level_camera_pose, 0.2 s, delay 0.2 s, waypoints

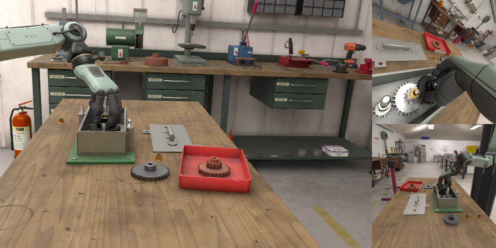R -221 292 1056, 0 100 0, 77 0 -64, 33, tips 20 30 149, 31 82 149, 8 82 150, -14 52 67. Base. Camera 364, 1 26 96, 100 -6 0
R445573514500600500577500436033t500500500i500500500m500500500r500500500 B500500500

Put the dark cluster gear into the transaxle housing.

R445574514500600500576500435018t502535487i498485496m499480491
